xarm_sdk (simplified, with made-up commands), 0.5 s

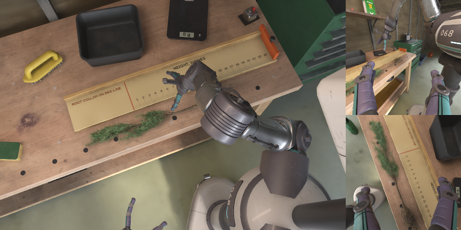R 350 -294 1039, 47 -1 -88, 31 -94 18, 83, tips 0 -57 92, 8 57 93, -8 57 93. L 318 74 1093, -35 -93 -9, -93 36 -6, 83, tips 0 50 96, 8 -49 97, -8 -49 97. Camera 251 81 1947, 8 -31 -95, -97 -24 0
right.set_servo_cartesian([349.8, -294.3, 1038.7, 168.8, -25.8, 23.1])
right.set_gripper_position(850)
right.move_thumb(0.0, -57.5, 91.7)
right.move_index(7.6, 56.7, 92.7)
right.move_middle(-7.6, 56.7, 92.7)
left.set_servo_cartesian([318.4, 74.4, 1092.6, -148.0, -83.7, -142.8])
left.set_gripper_position(850)
left.move_thumb(0.0, 50.0, 96.0)
left.move_index(7.6, -49.4, 96.7)
left.move_middle(-7.6, -49.4, 96.7)

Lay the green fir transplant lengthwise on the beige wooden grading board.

right.set_servo_cartesian([395.9, -256.5, 961.5, 177.6, -20.2, 32.1])
right.move_thumb(0.0, -57.0, 91.4)
right.move_index(7.6, 55.9, 92.8)
right.move_middle(-7.6, 55.9, 92.8)
left.set_servo_cartesian([318.5, 74.4, 1092.8, -147.8, -83.7, -143.0])
